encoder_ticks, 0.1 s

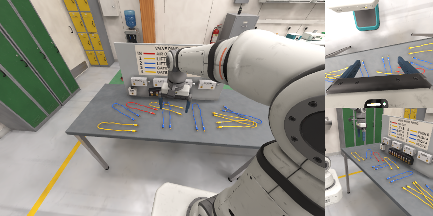R joints -28 0 110 0 70 28, 412 190 363, 0 0 -100, 0 100 0, 110. Torso joints 545. Base. Head 11 43. Camera 6 166 742, 72 14 -68, 19 -98 0
1724,2048,3295,2048,2849,2372,110,545,0,0,2048,2174,2539

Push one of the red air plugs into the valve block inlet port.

1722,2051,3293,2048,2849,2374,110,545,13,-1,2118,2174,2539
